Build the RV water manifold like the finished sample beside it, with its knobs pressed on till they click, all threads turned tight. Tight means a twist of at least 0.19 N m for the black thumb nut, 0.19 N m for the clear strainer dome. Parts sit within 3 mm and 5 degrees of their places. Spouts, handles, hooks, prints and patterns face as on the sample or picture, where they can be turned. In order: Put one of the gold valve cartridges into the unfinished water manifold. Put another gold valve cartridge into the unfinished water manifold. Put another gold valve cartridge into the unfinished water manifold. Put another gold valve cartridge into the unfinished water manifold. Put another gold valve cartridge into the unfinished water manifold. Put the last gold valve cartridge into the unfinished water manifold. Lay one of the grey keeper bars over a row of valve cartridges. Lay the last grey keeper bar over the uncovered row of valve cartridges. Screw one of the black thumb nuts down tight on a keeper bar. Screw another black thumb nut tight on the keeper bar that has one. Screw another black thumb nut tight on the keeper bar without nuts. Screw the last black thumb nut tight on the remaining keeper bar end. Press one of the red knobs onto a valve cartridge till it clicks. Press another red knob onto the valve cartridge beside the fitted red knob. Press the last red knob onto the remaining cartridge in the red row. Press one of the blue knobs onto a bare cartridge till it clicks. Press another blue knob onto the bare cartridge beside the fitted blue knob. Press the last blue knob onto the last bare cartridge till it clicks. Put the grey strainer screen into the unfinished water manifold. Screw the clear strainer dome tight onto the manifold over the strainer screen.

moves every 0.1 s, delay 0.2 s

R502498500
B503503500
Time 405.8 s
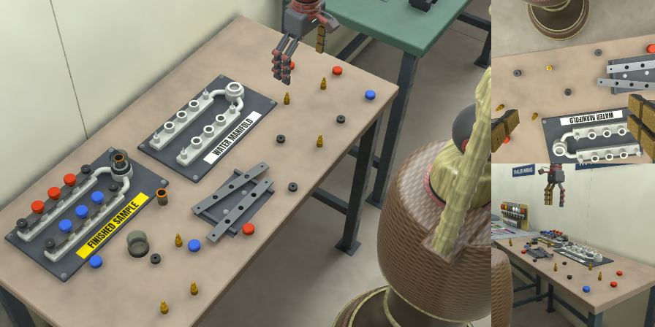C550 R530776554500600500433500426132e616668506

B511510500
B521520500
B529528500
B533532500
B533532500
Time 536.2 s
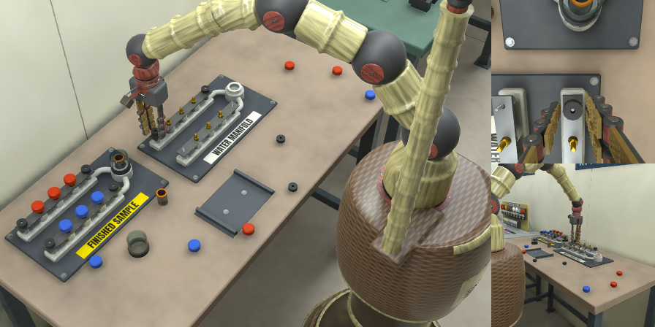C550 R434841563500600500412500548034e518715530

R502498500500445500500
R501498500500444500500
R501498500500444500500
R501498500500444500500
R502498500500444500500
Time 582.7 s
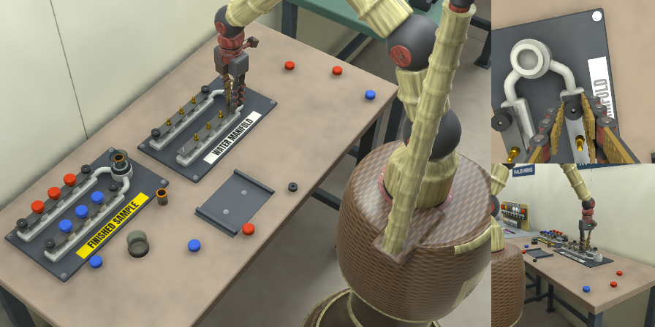C550 R487841592500600500563501423023e547698543

R501499500500556500500
R501499500500556500500
R501499500500556500500
R501499500500556500500
R501499501500556500500
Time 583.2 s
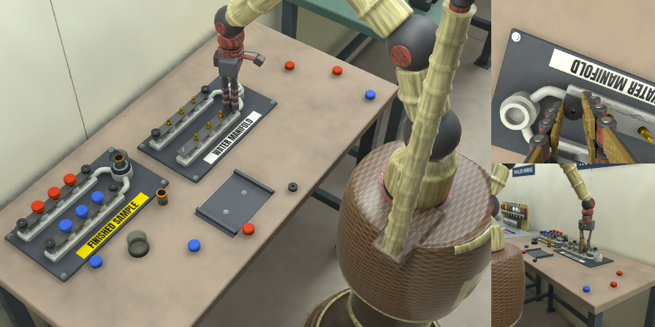C550 R487841592500600500467500405023e546698543

R501499501500555500500
R501499501500555500500
R501499501500556500500
R501499501500556500500
R501499501501556500500
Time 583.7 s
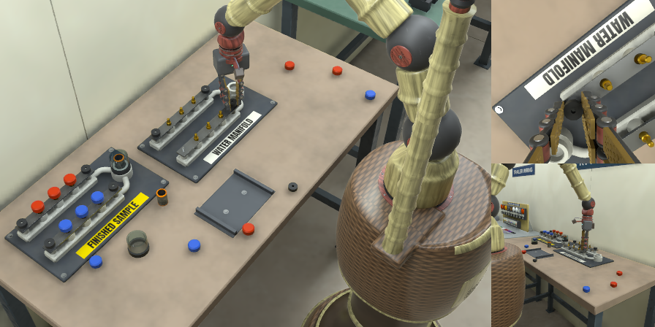C550 R487841592500600500403500478023e546698544

R501499501501556500500
R501499501500556500500
R502499501500556500500
R502499501500556500500
R502499501500556500500
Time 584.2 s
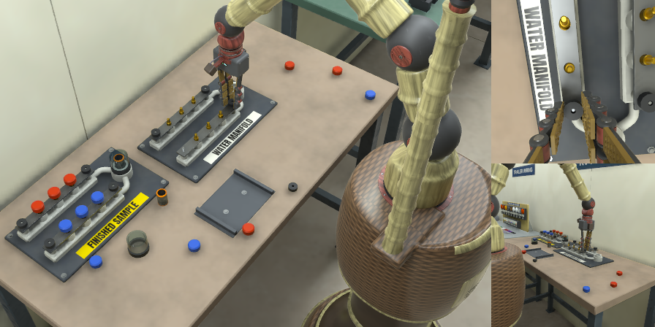C550 R487841592500600500430500571023e547698543

R502499501500556499500
R502499501500553499510
R502499501500541500500
R502499500500526500500
R502499500500513500500
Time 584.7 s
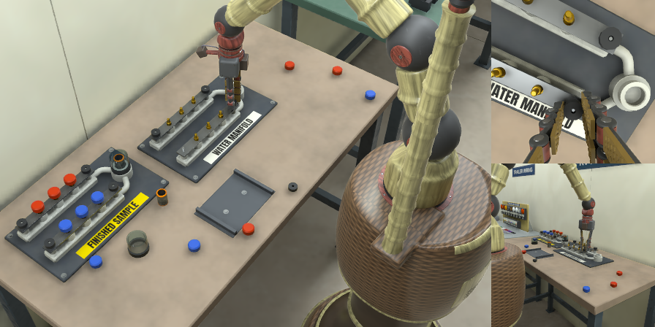C550 R487841592500600500523500597023e546698543

hold
hold
hold
hold
hold
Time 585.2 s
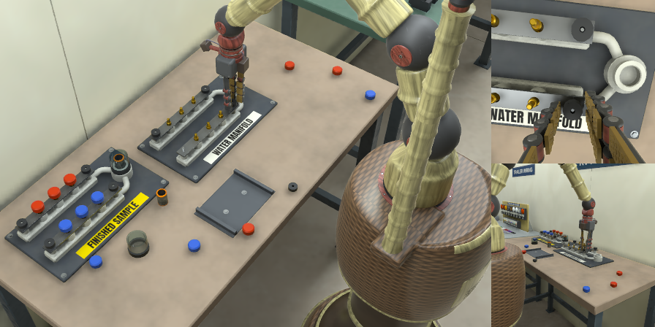C550 R487841592500600500546500589034e547698543

R501498500500477500500
R502498500500455500500
R502498500500445500500
R502498500500444500500
R501498500500444501500
R501498500500444501500
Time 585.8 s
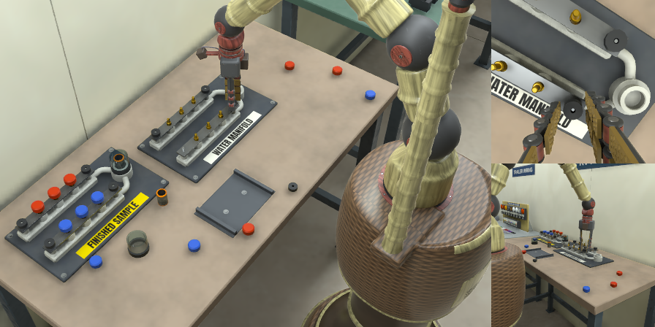C550 R487841592500600500496500600034e547698543

R502499500500444500500
R502499500500444500500
R501498500500445500500
R501498500500445500500
R501498500500444500500
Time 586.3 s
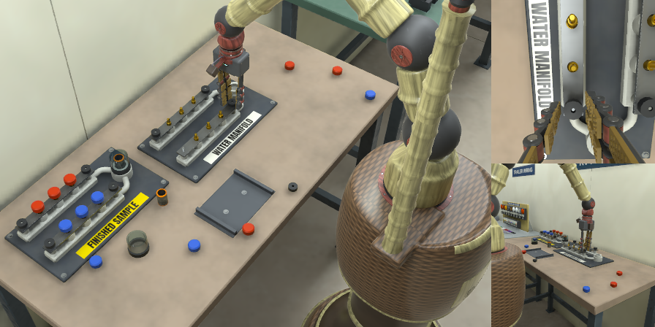C550 R487841592500600500413500549034e547698543

R502498500500444500500
R502498500500444500500
R502498500500444500500
R501498500499444500500
R501498500499444500500
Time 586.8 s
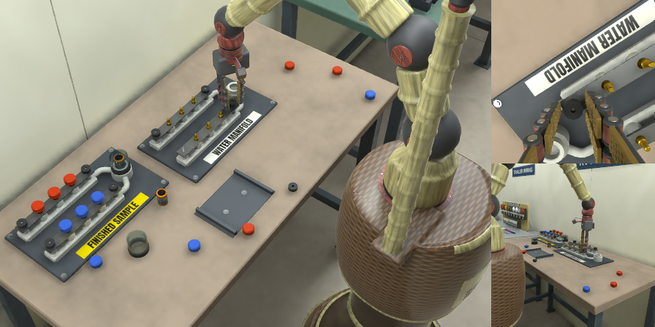C550 R487841592500600500413500451034e547698543

R501499501500445501500
R502499500500445501500
R502498500500444500500
R501498500500444500500
R501498500500444500500
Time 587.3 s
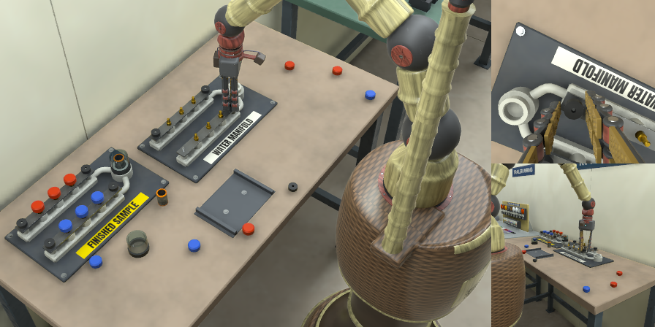C550 R487841592500600500495500400034e547698543

R501498500500444501500
R501498500500444501500
R502498500500444500500
R502498500500444500500
R501498500500445501500
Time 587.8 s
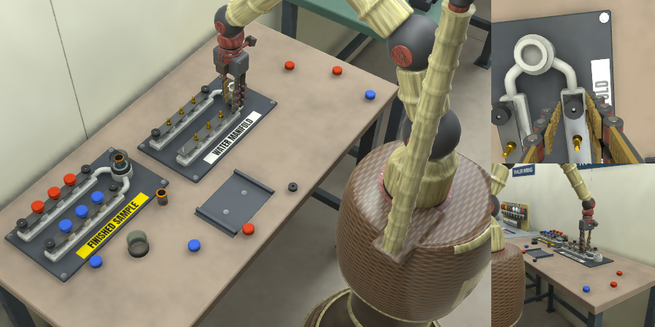C550 R487841592500600500583500444034e547698543

R501498500500445501500
R502498500500447500466
R502498500500459500500
R501499500500474500500
R501499500500487500500
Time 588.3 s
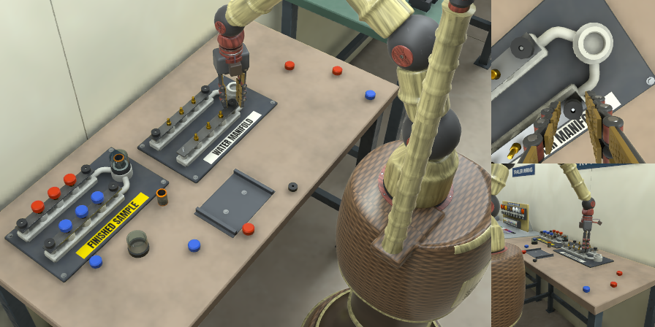C550 R487840592500600500592500540034e547698543

Re495499504
hold
hold
hold
hold
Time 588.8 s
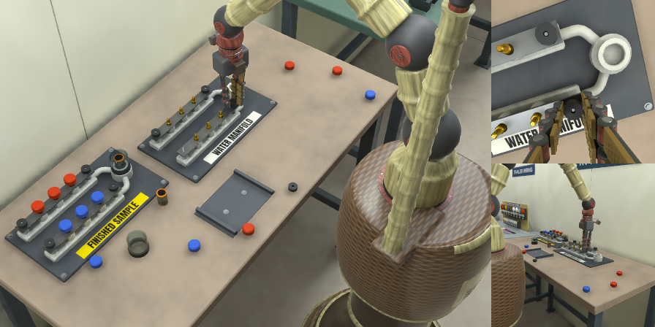C550 R487841592500600500579500561024e546698543

R502498500500523500500
R502498500500545500500
R502498500500555500500
R502498500500556500500
R502498500500556500500
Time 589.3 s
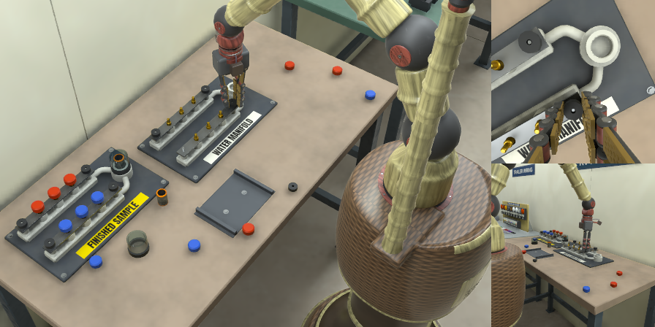C550 R487841592500600500594500533024e546698543

R501498500500556500500
R501498500500556500500
R501498500500556500500
R501498500500555500500
R501498500500555500500
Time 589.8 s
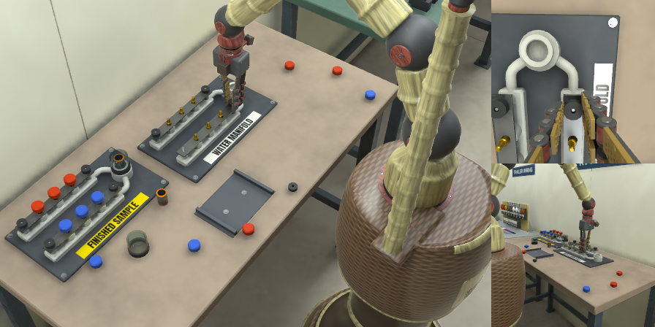C550 R487841592500600500578500437023e547698543

R501498500500556500500
R501498500500556500500
R501498500500556500500
R501498500500556500500
R501498500500556500500
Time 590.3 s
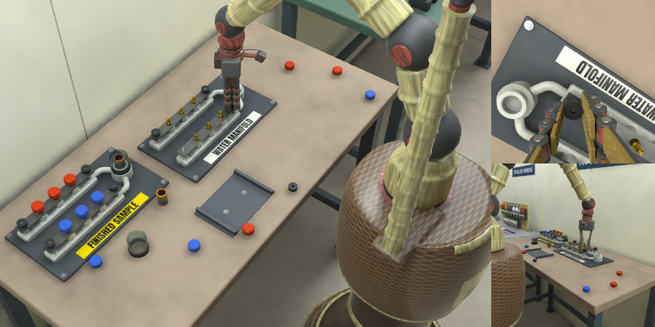C550 R487841592500600500488500401023e547698543

R501498501500556500500
R501498501500556499500
R501498501500556499500
R501498501500556500500
R501498501500556500500
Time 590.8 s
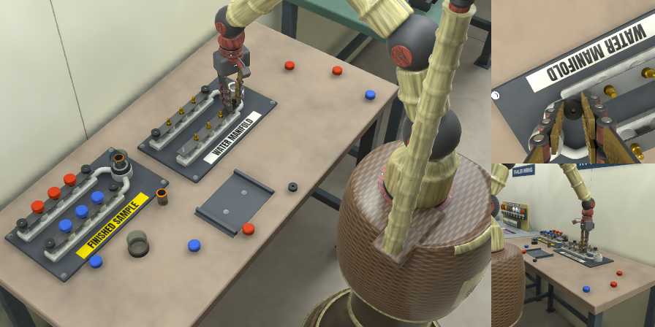C550 R487841592500600500409500459023e547698543

R501498501500556500500
R501498501500556500500
R501498501500555500500
R501498501500555499500
R501498501500556499500
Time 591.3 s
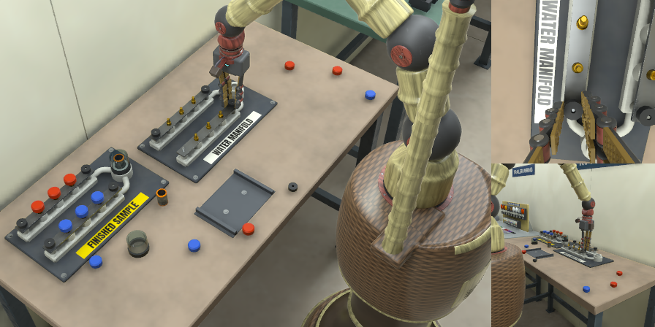C550 R487841592499600500417500556023e547698543

R502498501500556499500
R502498501500556500500
R502498501500554500510
R502498501500541500500
R502498500500526500500
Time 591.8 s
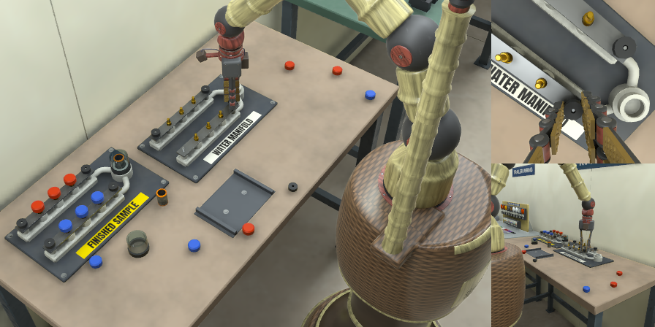C550 R487841592500600500504500600023e547698543

R502498500500513500500
hold
hold
hold
Re493502505
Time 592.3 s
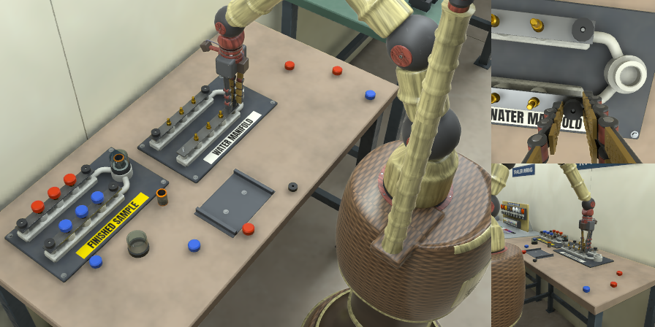C550 R487841592500600500546500589030e547698543

hold
hold
hold
hold
R501498500500477500500
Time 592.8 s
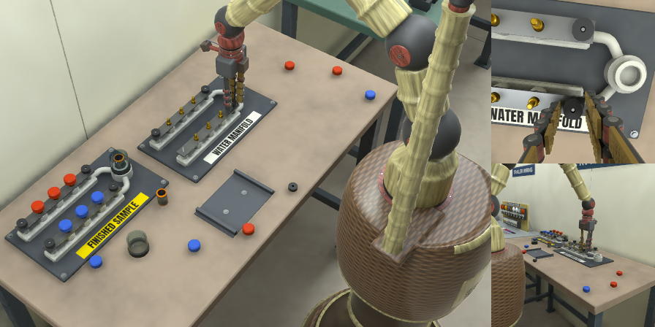C550 R487841592500600500546500589033e546698544

R501498500500455500500
R501498500500445500500
R502498500500444500500
R502498500500444500500
R502499500500444500500
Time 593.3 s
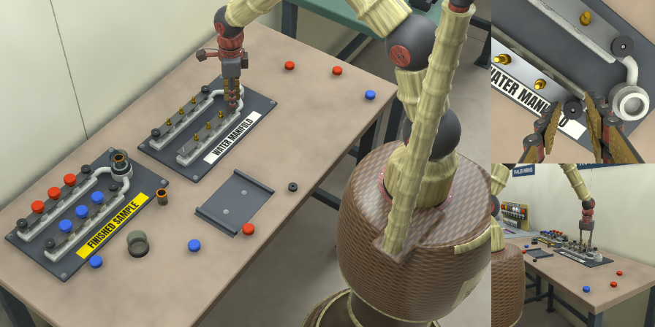C550 R487841592500600500486500599033e546698543

R501499500499444501500
R501498500499444501500
R502498500500445500500
R502498500500445500500
R502498500500444500500
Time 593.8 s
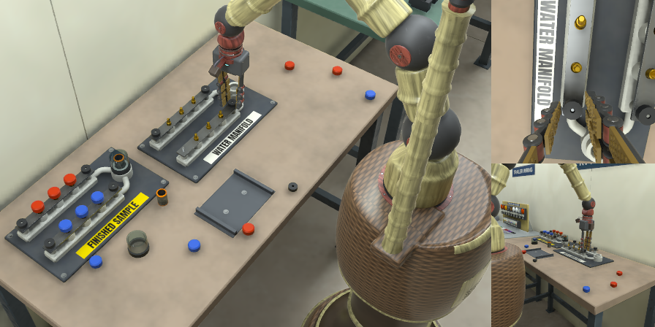C550 R487841592500600500408500540033e546698544

R501498501500444501500
R501499500500444500500
R502499500500444500500
R502498500500444500500
R502498500500444501500
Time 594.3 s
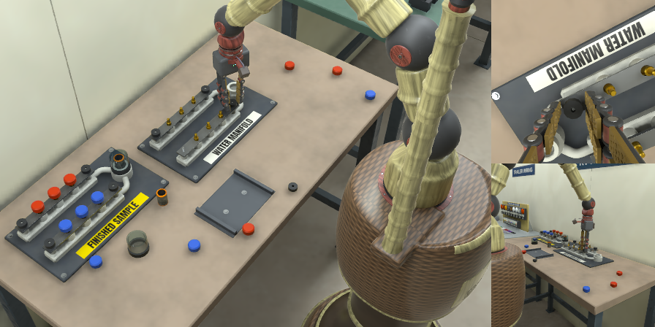C550 R487841592500600500418500443033e546698543

R501498500500444501500
R501498500500445500500
R501498500500445500500
R501498500500444500500
R502498500500444500500
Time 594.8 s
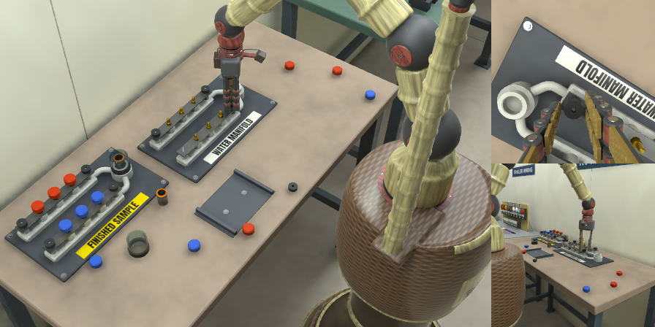C550 R487841592500600500506500400033e547698543

R502498500500444500500
R502499500500444501500
R501498500500444501500
R501498500500444500500
R501498500500444500500
